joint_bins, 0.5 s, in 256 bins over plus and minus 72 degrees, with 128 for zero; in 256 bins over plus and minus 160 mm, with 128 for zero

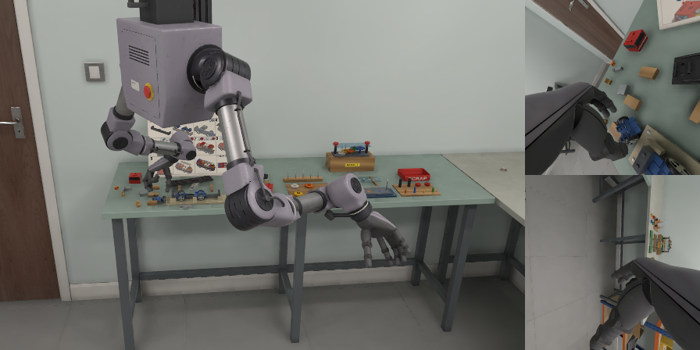R joints -26 41 110 0 -66 6, 321 -552 192, -23 -61 -76, 95 2 -30, 96, tips 15 -12 123, 26 105 124, 5 106 125, -16 106 122, -40 102 103. L joints -18 25 89 8 -104 125, 174 486 57, -17 -22 -96, 65 -76 6, 57, tips 15 -11 125, 24 -82 126, 5 -82 125, -11 -40 66, -27 -38 59. Torso joints 646. Base. Camera -653 -1281 934, 56 73 -39, 80 -60 2

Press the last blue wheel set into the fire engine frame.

128 128 128 128 128 128 255 128 128 128 128 128 128 128 128 128 128 128 128 128 128 128 128 128 127 128 129 128 151 128 128 128 128 128 128 128 128 128 128 128 128 128 128 128 128 128 128 128
